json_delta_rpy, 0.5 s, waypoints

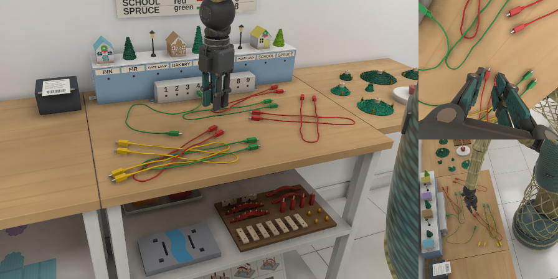R 634 -358 890, -1 0 -100, -95 30 1, 26. Camera 227 452 1299, 40 -76 -51, -88 -47 2

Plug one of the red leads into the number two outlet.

{"arm": {"position": {"x": 12.0, "y": 25.0, "z": -62.1}, "rotation": {"roll": 0.3, "pitch": -0.2, "yaw": 2.0}}}
